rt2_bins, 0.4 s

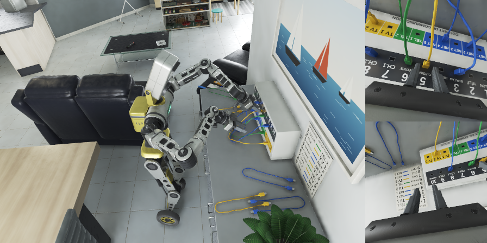R 550 -127 1203, 82 7 -57, -8 100 0, 30. L 653 136 1126, 71 11 -70, -16 99 -1, 30. Base. Camera 451 -1068 2114, -18 72 -67, 98 15 -10

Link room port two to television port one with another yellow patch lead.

0 119 107 129 129 114 114 186 89 122 162 128 127 127 186 128 128 128
